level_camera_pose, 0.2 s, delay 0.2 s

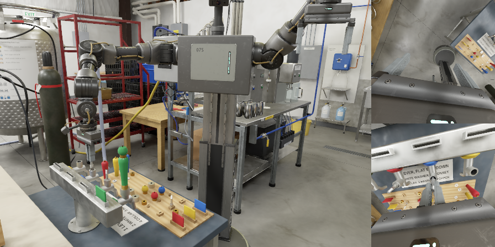R -381 415 976, 0 100 0, -76 0 65, 8. L 392 -16 773, 0 100 0, -95 0 31, 110. Base. Camera 655, 0 26 97, 100 -1 0
R405604494500600500424500565008 L598496443500600500405500531110 B500500500

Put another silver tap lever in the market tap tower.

R405606494500600500424500565000
